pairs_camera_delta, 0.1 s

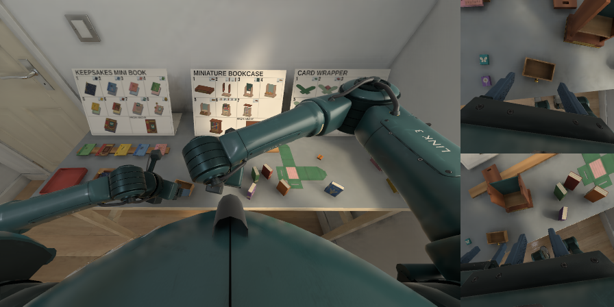R -19 73 439, 9 30 95, 98 15 -14, 44. L -192 121 526, 12 28 95, 96 22 -19, 88. Base. Head 0 50. Camera 541, 0 -65 -76

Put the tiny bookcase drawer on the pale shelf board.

R: rotation rx=+0.1 ry=+0.0 rz=+0.0 | L: position x=+3 y=+4 z=+15
